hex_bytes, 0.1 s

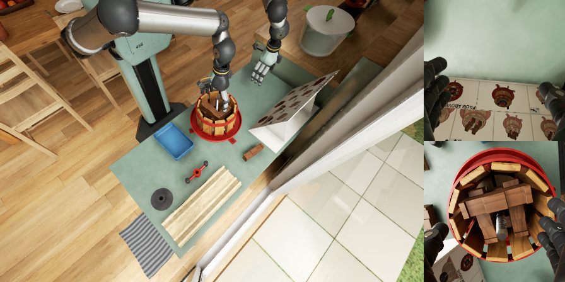R 28 671 542, -9 99 -9, -57 2 82, 109, tips 0 -65 145, 23 69 146, 0 62 147, -23 62 147. L 278 718 747, 0 100 0, 70 0 72, 108, tips 0 64 145, 23 -62 146, 0 -62 147, -23 -62 146. Base. Camera 912, 2 89 45, 100 -2 0

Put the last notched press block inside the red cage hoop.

8007FD7E380080080022680080080080080080080080080080080080080080080080080080023F800800800800800800800800800800800800800800800
